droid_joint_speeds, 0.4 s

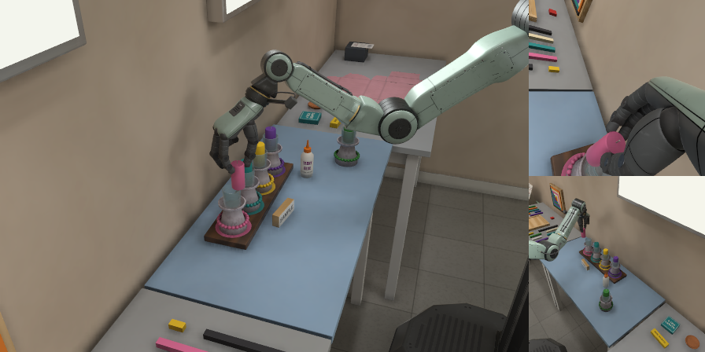R joints -28 46 77 14 -89 -19, 697 397 1065, -1 -1 -100, 63 78 -1, 27, tips 20 32 148, 31 78 150, 8 79 150, -13 51 67. Torso joints 681. Base. Camera 151 1353 1699, 38 -77 -52, -90 -44 -1

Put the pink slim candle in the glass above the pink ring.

[0.10, 0.08, -0.26, 0.06, 0.16, -0.13, 0.89, 0.000, 0.000, 0.000, 0.000, 0.000, 0.000, 0.000, 0.000, 0.000, 0.000, 0.000, 0.000, 0.000, 0.000, 0.000, 0.000]
